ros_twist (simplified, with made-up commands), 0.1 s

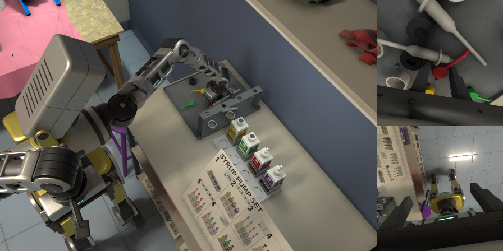R 340 -25 587, 0 0 -100, 0 -100 0, 110. L -9 693 23, -17 -1 -98, 6 -100 0, 35. Base. Camera 642 -20 1302, -40 36 -84, 62 78 4

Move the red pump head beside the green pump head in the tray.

right_twist: {linear: {x: 0.000, y: 0.000, z: 0.000}, angular: {x: 0.00, y: 0.00, z: 0.00}}
right_gripper: {position: 0.110}
left_twist: {linear: {x: 0.004, y: 0.002, z: -0.006}, angular: {x: -0.01, y: -0.01, z: 0.09}}
left_gripper: {position: 0.000}
cmd_vel: {linear: {x: 0.000, y: 0.000}, angular: {z: 0.00}}
